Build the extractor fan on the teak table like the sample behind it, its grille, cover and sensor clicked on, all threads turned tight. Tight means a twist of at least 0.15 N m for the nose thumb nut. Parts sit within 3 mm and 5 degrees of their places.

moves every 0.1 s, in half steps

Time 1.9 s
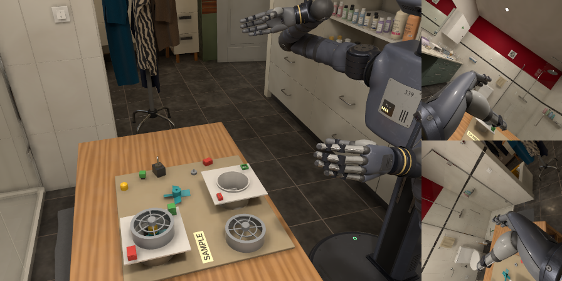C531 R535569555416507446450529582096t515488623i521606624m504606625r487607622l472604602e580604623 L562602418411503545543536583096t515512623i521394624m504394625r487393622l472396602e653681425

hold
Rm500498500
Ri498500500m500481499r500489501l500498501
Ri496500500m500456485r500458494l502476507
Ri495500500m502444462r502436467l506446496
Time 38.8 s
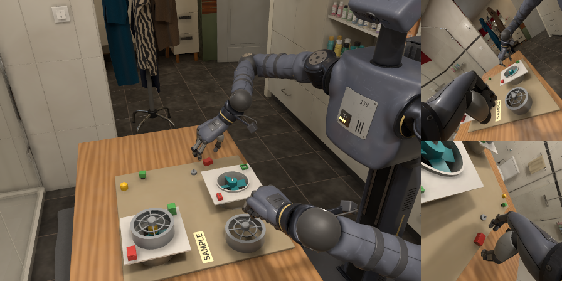C531 R495673520482595526417500445055t515512624i524582625m507582626r490540566l479539559e538623601 L528643409479589540540546420000t521456580i518454624m506456574r490460566l478461560e618639364

R500530500t500505500i500495500m500495500
R500532500t500504500i500495500m500494500
R502528499t500504500i500495500
R500520500t500504500i500495500m500494500
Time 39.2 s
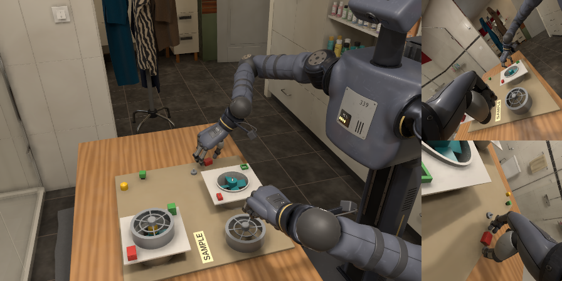C531 R496680520482595526417500445041t515518624i524574625m507573626r490540566l479539559e538625601 L528643409479589540540546420000t521456580i518454624m506456574r490460566l478461560e618639364

Rt500504500i500496500m500494500
Rt500504500i500496500m500494500
Rt500504500i500496500m500494500
Rt500504500i500496500m500494500
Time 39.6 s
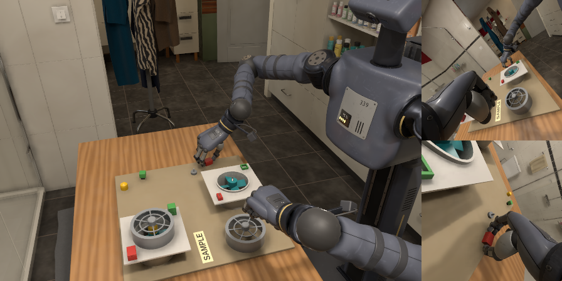C531 R496681520482595526417500445030t515523624i524569625m506566626r490540566l479539559e538625601 L528643409479589540540546420000t521456580i518454624m506456574r490460566l478461560e618639364

Rt500504500i500496500m500494500
Rt500499500i500495500m500499499
Ri500496500
R500500500500502500500i500495500
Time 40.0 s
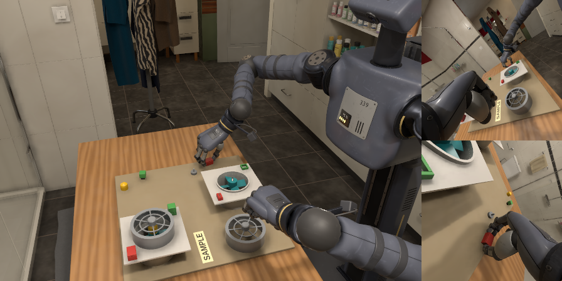C531 R496681520482595526417500445028t515522625i524565625m507564625r490540566l479539559e538625601 L528643409479589540540546420000t521456580i518454624m506456574r490460566l478461560e618639364

Rt500510498i500498499m500494498r500500499
Rt501519496i499495498m499491497r500500497l500500498
Rt502525493i499492497m499489496l501500497
R500486500500496500500m499489496r500500497
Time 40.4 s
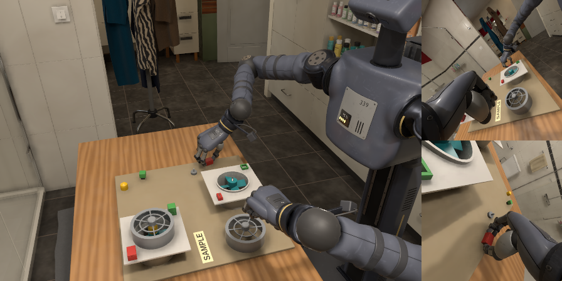C531 R496681521483595526416500445024t515524624i524564625m506563625r490540564l479539558e538625601 L528643409479589540540546420000t521456580i518454624m506456574r490460566l478461560e618639364

R501468497500490500500t502522494i499491497r500500497l501501497
R503452490500480500500r500500497
R505442479500472500500m500488495r500500497l500500498
R509444465500468500500r500500497l500500498
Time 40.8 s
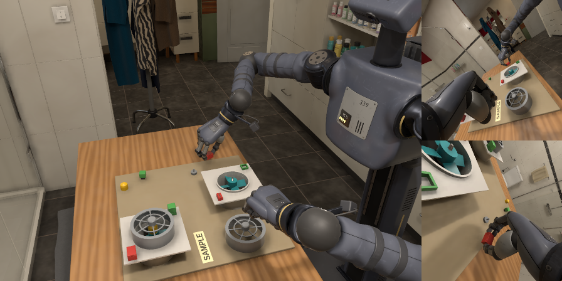C531 R496672518479595524425500434024t515525624i524564625m506563625r490540560l479539555e538621603 L528643409479589540540546420000t521456580i518454624m506456574r490460566l478461560e618639364

R510450452500466500500
R511460443500466500500r500501497l500501498
R510468439500466500500
R510474435499466498500
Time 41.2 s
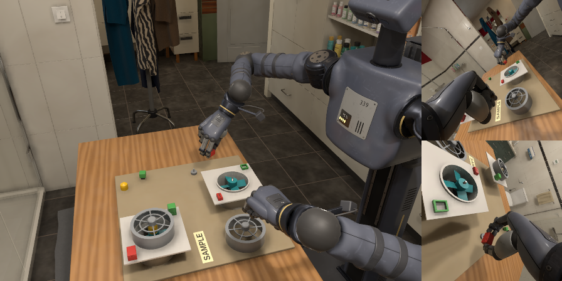C531 R498662506473595518444500417024t516525624i524564625m507563625r490541557l479540552e533621598 L528643409479589540540546420000t521456580i518454624m506456574r490460566l478461560e618639364

R512480434499466498500r499501499l500501499e467498463
R512484432500466500500
R512488432500466500500
R513490431498466501500r500502499l500501499
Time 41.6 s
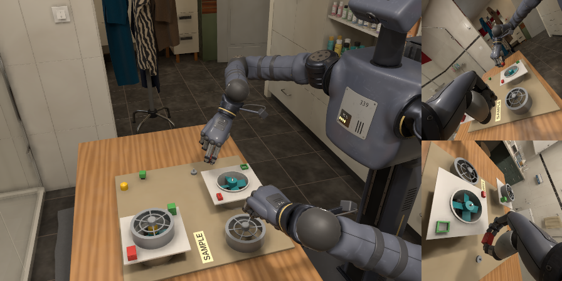C531 R500659490470595511468501405024t516525624i524564625m507563625r490542556l478541552e525622588 L528643409479589540540546420000t521456580i518454624m506456574r490460566l478461560e618639364

R513494431498466501500
R512496432498466501500
R512498432500466500500
R512502432500466500500
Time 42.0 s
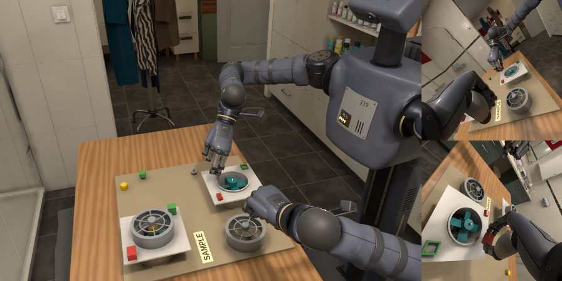C531 R502658475468595502494500400024t516525624i524564625m507563625r490543556l478542551e519623576 L528643409479589540540546420000t521456580i518454624m506456574r490460566l478461560e618639364

R512504432500466500500
R512506432498466501500
R511508436498468501500
R508510452500474500500
